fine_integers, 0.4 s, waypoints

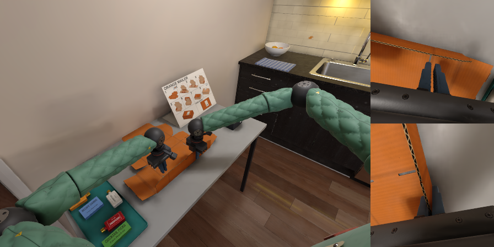R 779 0 25, 1 1 -100, -93 -38 -1, 3. L 725 207 85, -4 -7 -100, -38 92 -5, 7. Base. Camera 130 330 816, 73 -31 -61, -41 -91 -4
77905,-17,2486,-25988,17516,-23,262,72470,20691,8460,5922,-30347,932,670,0,0,0

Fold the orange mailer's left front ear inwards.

77822,-3,2420,-26065,17553,-46,23,66545,23523,10074,6114,-30973,2176,32,-9,-9,-12
